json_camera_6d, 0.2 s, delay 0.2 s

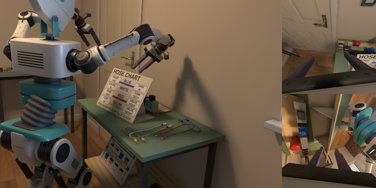R -23 -158 1574, -72 61 34, -63 -37 -68, 50. L -335 -347 1797, 36 66 66, 74 22 -63, 128. Base. Camera 551, 5 -96 -27
{"right": {"position": [-0.023, -0.158, 1.574], "rotation": [0.290, 0.704, -0.648, -0.634, -0.366, -0.681], "gripper": 0.050}, "left": {"position": [-0.335, -0.347, 1.797], "rotation": [0.560, -0.718, 0.414, 0.745, 0.217, -0.631], "gripper": 0.128}, "base": [0.000, 0.000, 0.000]}

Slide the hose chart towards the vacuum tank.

{"right": {"position": [-0.030, -0.152, 1.578], "rotation": [0.289, 0.704, -0.649, -0.637, -0.365, -0.679], "gripper": 0.050}, "left": {"position": [-0.336, -0.347, 1.797], "rotation": [0.560, -0.718, 0.414, 0.745, 0.218, -0.631], "gripper": 0.128}, "base": [0.000, 0.000, 0.000]}
